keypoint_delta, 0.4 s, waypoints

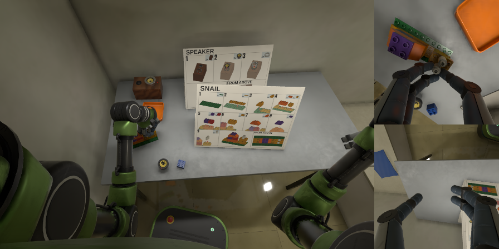R 572 548 264, 15 97 21, -98 18 -11, 56, tips 0 -37 146, 12 36 147, -12 36 146. L -167 730 401, -4 100 0, 68 3 73, 1, tips 0 11 144, 12 -13 146, -12 -1 143. Base. Head 12 59. Camera 1560, 0 86 51, 100 0 0

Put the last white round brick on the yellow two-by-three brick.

R500500501504499501495501500t500500500i500500500m500501500 L510498504484500492490499499t500494498i500515494m500500500 B500500500 E500500
